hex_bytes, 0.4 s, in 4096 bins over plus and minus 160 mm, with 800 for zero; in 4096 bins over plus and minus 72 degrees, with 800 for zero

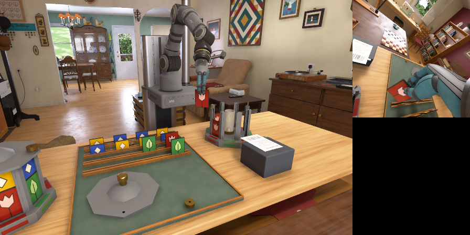R 94 150 760, -1 100 -1, -26 -1 -97, 0, tips 12 33 104, 17 46 105, 4 46 105. Base. Camera 381, -1 32 95, 100 2 0

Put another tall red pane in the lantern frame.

AD04137987F77FC9DBFFF800800800800800800800800800800800800
